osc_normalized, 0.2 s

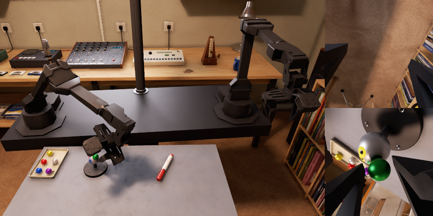R 357 -163 83, -17 -63 -76, 68 48 -55, 31. L 396 473 233, 1 6 -100, 0 100 6, 66. Camera 977 30 682, -84 7 -54, 8 100 -1

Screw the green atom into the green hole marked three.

[0.002, -0.001, 0.000, 0.119, 0.437, 0.532, 0.07, 0.000, 0.000, 0.000, 0.000, 0.000, 0.000, -1.00]
